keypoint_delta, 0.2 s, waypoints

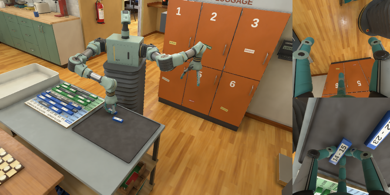R -213 882 1090, 0 100 0, -49 0 -87, 21, tips 0 -23 147, 11 12 144, -12 11 144. L 388 648 1227, 0 100 0, -98 0 21, 142, tips 0 82 147, 71 -41 147, -71 -41 147. Base. Camera 904, 3 56 83, 100 -6 0

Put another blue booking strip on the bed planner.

R500493499490501484509501518t500523488i490482491m509484493 L499499500500501501500501501 B500500500
